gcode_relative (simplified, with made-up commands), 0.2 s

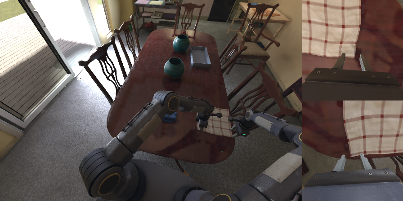R 560 -395 784, 2 0 -100, 100 8 2, 45. L 544 -183 784, 4 -18 -98, -100 -8 -2, 45. Base. Camera 46 22 1577, 59 20 -78, 32 -95 0

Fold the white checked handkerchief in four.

T1 G91 G1 X0.5 Y0.0 Z-22.5
T2 G91 G1 X0.6 Y0.4 Z-22.7
